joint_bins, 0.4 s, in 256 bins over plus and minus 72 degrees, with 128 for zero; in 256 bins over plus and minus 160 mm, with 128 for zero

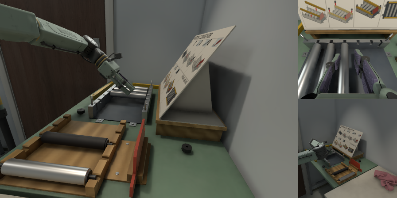R joints 36 108 -92 122 -126 77 93, 778 183 75, 75 3 -66, 4 -100 -1, 39. Torso joints 573. Base. Camera 932 -431 268, -10 93 -36, 99 13 7

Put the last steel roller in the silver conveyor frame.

158 122 138 140 129 122 112 83 128 128 128 128
